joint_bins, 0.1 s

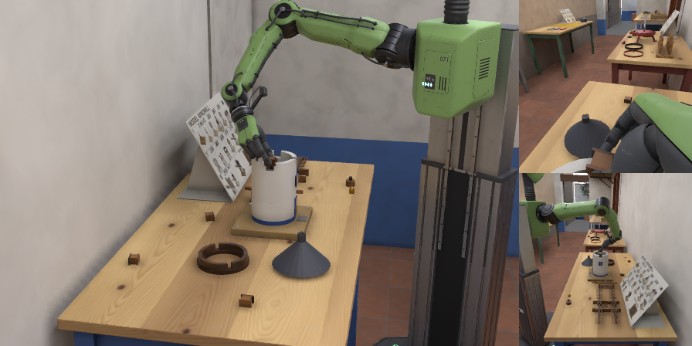R joints -47 110 91 47 108, 399 -352 1027, -31 48 -82, 85 53 -1, 11, tips 16 29 124, 16 64 125, 7 45 63, -10 43 56. Torso joints 780. Base. Camera 1763 893 1643, -69 -65 -34, -68 73 0

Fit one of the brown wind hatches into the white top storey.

129 128 128 128 129 0 128 128 128 128 128 128 128 128 128 128 128 128 125 128 128 128
